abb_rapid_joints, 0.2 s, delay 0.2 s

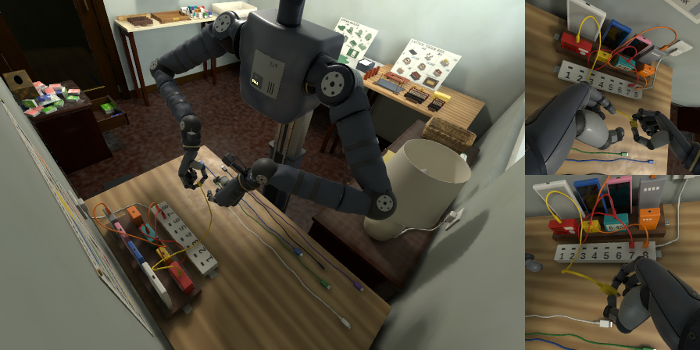R joints 42 46 -87 121 24 -51 120, 371 -27 137, -20 68 -70, 89 -18 -43, 0, tips 17 35 106, 20 55 108, 6 45 63, -10 42 56, -22 42 50. L joints 22 53 -52 129 46 -55 110, 387 66 228, -14 -85 -51, -77 -23 60, 15, tips 15 -26 124, 15 -68 125, 6 -44 74, -10 -40 66, -22 -39 60. Torso joints 886. Base. Camera 708 497 856, -56 -42 -72, -69 71 12
T_ROB_R: MoveAbsJ [41.9,45.6,-87.0,120.6,23.9,-50.9,119.6], vmax, fine, tool0;
T_ROB_R: g_MoveTo 0.0;
T_ROB_R: Set_thumb [17.5,35.3,105.9];
T_ROB_R: Set_index [19.6,54.7,107.9];
T_ROB_R: Set_middle [6.4,44.7,62.9];
T_ROB_R: Set_ring [-10.4,42.4,55.8];
T_ROB_R: Set_little [-21.9,42.1,50.4];
T_ROB_L: MoveAbsJ [22.3,52.8,-51.7,129.3,46.4,-55.0,109.9], vmax, fine, tool0;
T_ROB_L: g_MoveTo 14.8;
T_ROB_L: Set_thumb [15.1,-25.8,124.5];
T_ROB_L: Set_index [15.2,-67.8,125.4];
T_ROB_L: Set_middle [5.8,-43.5,74.5];
T_ROB_L: Set_ring [-10.0,-40.0,66.4];
T_ROB_L: Set_little [-21.6,-38.7,59.8];
Set_torso [886.1];
Set_base [0.0,0.0,0.0];

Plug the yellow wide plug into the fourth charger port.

T_ROB_R: MoveAbsJ [45.1,43.6,-87.8,113.8,35.2,-33.3,115.1], vmax, fine, tool0;
T_ROB_R: Set_thumb [19.5,47.0,99.4];
T_ROB_R: Set_index [21.1,42.8,100.3];
T_ROB_R: Set_middle [6.4,44.7,62.8];
T_ROB_R: Set_ring [-10.6,42.7,55.6];
T_ROB_R: Set_little [-21.5,42.1,50.3];
T_ROB_L: MoveAbsJ [18.7,58.6,-53.5,125.8,51.9,-35.5,93.5], vmax, fine, tool0;
T_ROB_L: g_MoveTo 14.5;
T_ROB_L: Set_thumb [15.2,-25.9,124.5];
T_ROB_L: Set_index [14.4,-67.4,125.5];
T_ROB_L: Set_middle [5.6,-43.5,74.5];
T_ROB_L: Set_ring [-10.0,-40.1,66.6];
T_ROB_L: Set_little [-21.4,-38.6,59.7];
